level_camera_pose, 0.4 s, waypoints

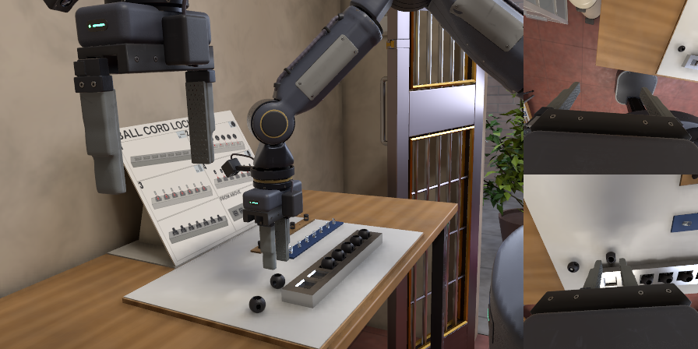R 9 304 796, 0 100 0, 54 0 84, 31. L -86 72 417, 0 100 0, 45 0 89, 110. Camera 369, -1 20 98, 100 5 0
R502576449500600500554500584031 L478518354500600500545500589110

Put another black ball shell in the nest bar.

R502584449500600500553500585031
